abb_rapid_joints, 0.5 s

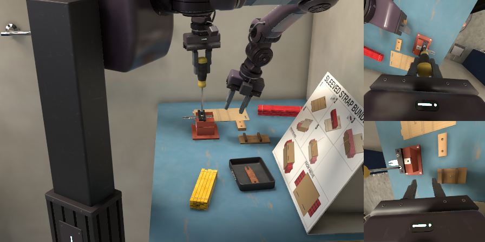R joints 88 43 -120 97 -41 8 -69, 463 -130 118, -1 37 -93, 53 -78 -32, 40. L joints 113 3 -123 96 -56 20 52, 444 -20 234, 0 0 -100, -76 65 0, 29. Torso joints 910. Base. Camera -843 -795 707, 76 51 -40, 55 -84 -2
T_ROB_R: MoveAbsJ [88.2,43.4,-120.3,97.2,-41.5,8.5,-68.8], vmax, fine, tool0;
T_ROB_R: g_MoveTo 40.1;
T_ROB_L: MoveAbsJ [113.0,2.8,-123.2,95.8,-55.9,19.7,51.8], vmax, fine, tool0;
T_ROB_L: g_MoveTo 28.9;
Set_torso [910.4];
Set_base [0.0,0.0,0.0];

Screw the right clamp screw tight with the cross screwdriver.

T_ROB_R: MoveAbsJ [88.2,43.3,-120.3,97.1,-41.5,8.6,-68.8], vmax, fine, tool0;
T_ROB_L: MoveAbsJ [121.2,-3.4,-133.3,98.1,-41.9,24.9,-8.1], vmax, fine, tool0;
T_ROB_L: g_MoveTo 0.0;
Set_base [0.1,0.0,0.0];
